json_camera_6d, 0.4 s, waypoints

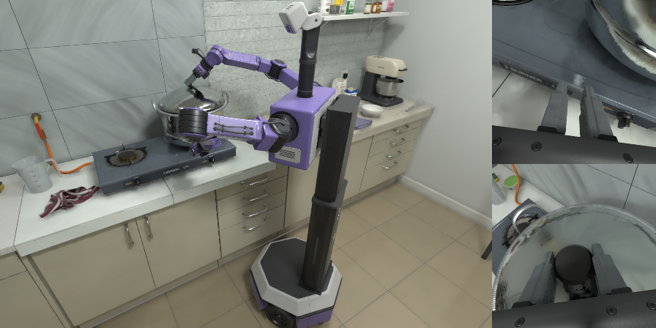R -303 -439 1453, -74 50 45, 16 -51 84, 45. L -261 -58 1349, -54 22 81, 72 -39 58, 20. Base. Camera 779, -1 -86 -52
{"right": {"position": [-0.303, -0.439, 1.453], "rotation": [-0.648, -0.699, -0.303, 0.160, -0.514, 0.843], "gripper": 0.045}, "left": {"position": [-0.261, -0.058, 1.349], "rotation": [-0.447, -0.893, -0.049, 0.716, -0.390, 0.579], "gripper": 0.020}, "base": [0.000, 0.000, 0.000]}

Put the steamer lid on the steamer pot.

{"right": {"position": [-0.303, -0.432, 1.457], "rotation": [-0.644, -0.706, -0.294, 0.175, -0.510, 0.842], "gripper": 0.035}, "left": {"position": [-0.261, -0.059, 1.349], "rotation": [-0.448, -0.893, -0.052, 0.711, -0.391, 0.584], "gripper": 0.020}, "base": [0.000, 0.000, -0.001]}
